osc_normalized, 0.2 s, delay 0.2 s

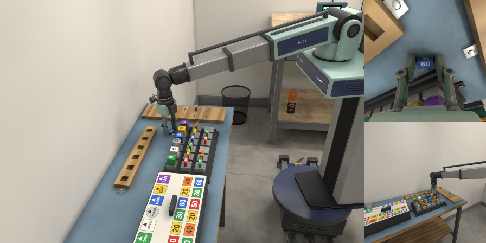R 768 149 836, -6 6 -100, -72 -69 0, 38. Base. Camera 709 1254 1588, 0 -84 -54, -100 3 -6

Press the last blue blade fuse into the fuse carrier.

[-0.001, -0.001, 0.007, 0.000, 0.000, 0.000, 1.00, 0.000, 0.000, 0.000]
